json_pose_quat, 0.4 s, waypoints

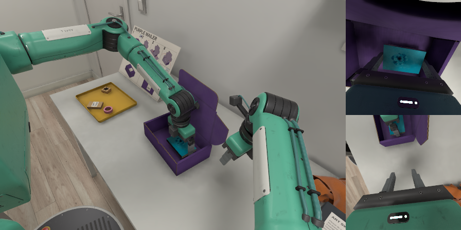R 620 -226 198, -3 27 -96, 99 10 0, 46. L 592 -7 45, 8 1 -100, 10 -99 0, 107. Base. Camera 294 -460 660, 37 66 -65, 88 -47 2
{"right": {"position": [0.620, -0.226, 0.198], "rotation": [0.102, -0.663, -0.736, -0.091], "gripper": 0.046}, "left": {"position": [0.592, -0.007, 0.045], "rotation": [0.003, -0.998, -0.051, -0.040], "gripper": 0.107}, "base": [0.000, 0.000, 0.000]}

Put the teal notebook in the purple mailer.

{"right": {"position": [0.620, -0.226, 0.200], "rotation": [0.102, -0.663, -0.736, -0.090]}, "left": {"position": [0.592, -0.007, 0.017], "rotation": [0.001, -0.998, -0.053, -0.041], "gripper": 0.106}, "base": [0.000, 0.001, 0.000]}
